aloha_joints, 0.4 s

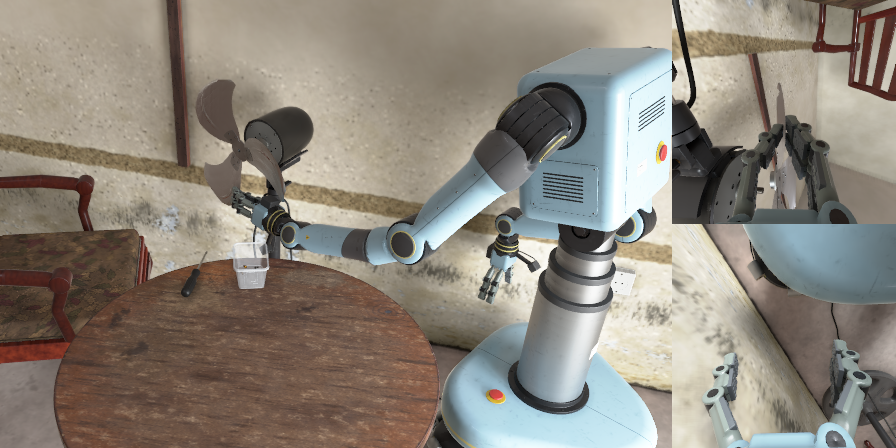R joints -9 -7 94 -7 -72 -1, 267 -198 305, 0 0 -100, 0 100 0, 104. L joints 40 9 48 -19 21 18, 783 318 606, 100 -6 6, 5 99 15, 2. Torso joints 192. Camera -400 1358 1463, 54 -66 -51, -75 -66 5
[0.695, 0.155, 0.838, -0.338, 0.358, 0.318, 0.02, -0.162, -0.122, 1.636, -0.117, -1.251, -0.011, 1.00, 0.192]

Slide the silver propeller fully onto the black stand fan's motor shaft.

[0.670, 0.148, 0.875, -0.276, 0.342, 0.262, 0.00, -0.162, -0.121, 1.636, -0.117, -1.250, -0.011, 1.00, 0.192]
